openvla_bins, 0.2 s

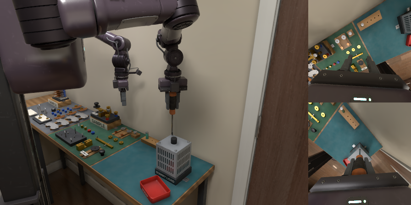R 77 15 946, 1 93 36, 99 -7 14, 29. L -156 -5 1141, 1 94 35, 24 34 -91, 44. Base. Camera 647, -1 -93 -36

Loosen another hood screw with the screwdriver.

128 128 128 127 50 99 1 128 128 128 128 128 128 103 128 128 128
